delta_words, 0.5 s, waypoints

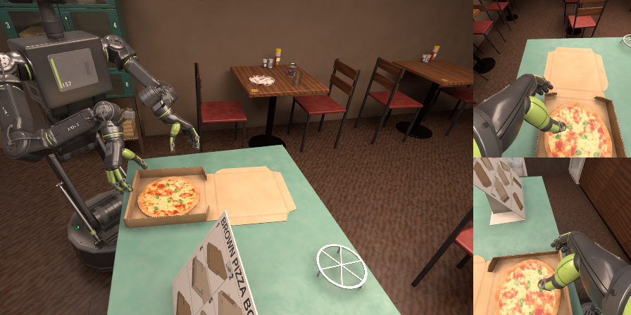R -304 570 667, 53 85 4, -28 22 -93, 81, tips 15 -1 124, 21 95 126, 4 95 125, -13 96 121, -27 95 107. L -174 569 843, 12 85 -51, -82 -21 -53, 81, tips 15 1 124, 21 -95 125, 4 -95 125, -12 -95 122, -28 -96 107. Base. Camera 742, 2 58 81, 100 -4 0

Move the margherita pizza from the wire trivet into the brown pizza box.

R left 34 up 27 away 9 tipnear 13 ccw 16 tipleft 3t500500500i500500500m500500500r500501500l499502499 L left 18 up 27 away 31 tipaway 7 cw 16 tipright 11 close 1t500500500i500500500m500500500r500499499l500500500 B500500500
